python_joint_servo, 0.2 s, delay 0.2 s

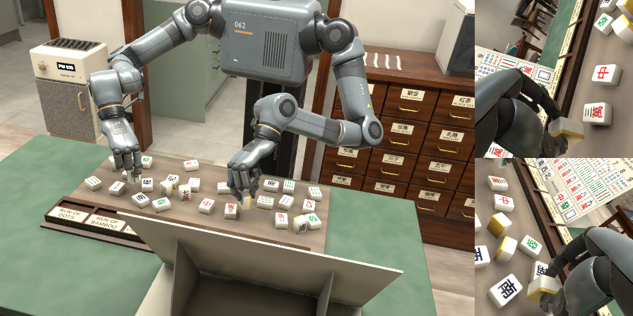R joints 31 52 -29 107 68 -65 -9, 597 -167 85, 2 3 -100, 63 78 4, 6, tips 16 31 123, 25 62 124, 6 45 64, -14 42 56. L joints 17 31 -32 121 10 -76 11, 566 134 85, 26 22 -94, -85 52 -11, 6, tips 16 -30 123, 25 -62 124, 6 -45 64, -13 -42 57. Torso joints 612. Base. Camera 1302 377 675, -79 -29 -53, -37 93 5
right.servo_j([0.549, 0.900, -0.512, 1.872, 1.188, -1.135, -0.163])
right.gripper.move(0.006)
right.move_thumb(0.016, 0.031, 0.123)
right.move_index(0.025, 0.062, 0.124)
right.move_middle(0.006, 0.045, 0.064)
right.move_ring(-0.014, 0.042, 0.056)
left.servo_j([0.298, 0.548, -0.556, 2.118, 0.179, -1.330, 0.196])
left.gripper.move(0.006)
left.move_thumb(0.016, -0.030, 0.123)
left.move_index(0.025, -0.062, 0.124)
left.move_middle(0.006, -0.045, 0.064)
left.move_ring(-0.013, -0.042, 0.057)
torso.move(0.612)
base.move(0.000, 0.000, 0.000)

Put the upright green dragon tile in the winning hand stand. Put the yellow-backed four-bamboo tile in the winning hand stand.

right.servo_j([0.630, 0.809, -0.568, 1.740, 0.941, -1.115, 0.138])
right.gripper.move(0.000)
right.move_thumb(0.019, 0.042, 0.120)
right.move_index(0.024, 0.051, 0.121)
right.move_ring(-0.013, 0.042, 0.056)
left.servo_j([0.438, 0.417, -0.580, 1.885, -0.013, -1.431, 0.413])
left.gripper.move(0.000)
left.move_thumb(0.018, -0.041, 0.120)
left.move_index(0.024, -0.051, 0.121)
